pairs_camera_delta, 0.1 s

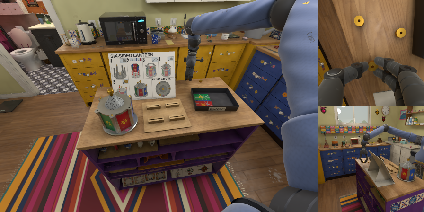R 227 -222 966, 1 72 69, -17 68 -71, 11, tips 0 -17 175, 15 17 177, -15 16 177. Camera 554, 0 -73 -68

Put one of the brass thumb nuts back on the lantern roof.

position x=-16 y=-25 z=-42 rotation rx=-0.1 ry=-5.5 rz=-5.1 grip=-11 thumb thumb_x=+0 thumb_y=+11 thumb_z=-4 index index_x=+0 index_y=-10 index_z=-3 middle middle_x=+0 middle_y=-10 middle_z=-3
